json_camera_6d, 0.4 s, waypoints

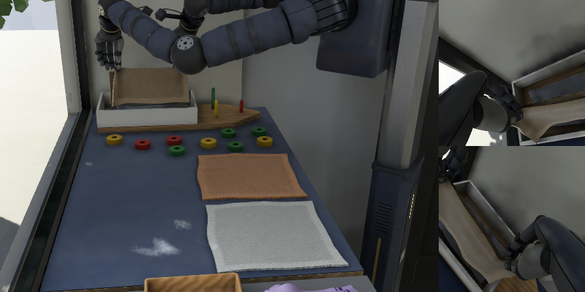R -130 -250 1591, -3 92 39, -47 -36 81, 2, tips 9 36 125, 20 50 125, 5 55 127, -13 47 121, -27 49 110. L -312 -244 1572, 1 92 40, 34 37 -86, 0, tips 19 -38 125, 19 -54 126, 4 -51 125, -13 -47 121, -28 -49 109. Base. Camera 1544, 1 -92 -40
{"right": {"position": [-0.130, -0.250, 1.591], "rotation": [-0.883, 0.161, -0.441, -0.469, -0.358, 0.808], "gripper": 0.002, "thumb": [0.009, 0.036, 0.125], "index": [0.020, 0.050, 0.125], "middle": [0.005, 0.055, 0.127], "ring": [-0.013, 0.047, 0.121], "little": [-0.027, 0.049, 0.110]}, "left": {"position": [-0.312, -0.244, 1.572], "rotation": [0.939, -0.143, 0.312, 0.343, 0.375, -0.861], "gripper": 0.000, "thumb": [0.019, -0.038, 0.125], "index": [0.019, -0.054, 0.126], "middle": [0.004, -0.051, 0.125], "ring": [-0.013, -0.047, 0.121], "little": [-0.028, -0.049, 0.109]}, "base": [0.000, 0.000, 0.000]}

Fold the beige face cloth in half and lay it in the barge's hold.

{"right": {"position": [-0.131, -0.250, 1.591], "rotation": [-0.883, 0.163, -0.441, -0.469, -0.357, 0.808], "gripper": 0.000, "thumb": [0.019, 0.069, 0.110], "index": [0.019, 0.033, 0.117], "middle": [0.005, 0.042, 0.121], "ring": [-0.013, 0.047, 0.121], "little": [-0.027, 0.049, 0.110]}, "left": {"position": [-0.313, -0.244, 1.572], "rotation": [0.939, -0.143, 0.312, 0.343, 0.375, -0.861], "gripper": 0.000, "thumb": [0.019, -0.069, 0.110], "index": [0.019, -0.035, 0.118], "middle": [0.005, -0.044, 0.122], "ring": [-0.013, -0.047, 0.121], "little": [-0.027, -0.049, 0.109]}, "base": [0.000, 0.000, 0.000]}
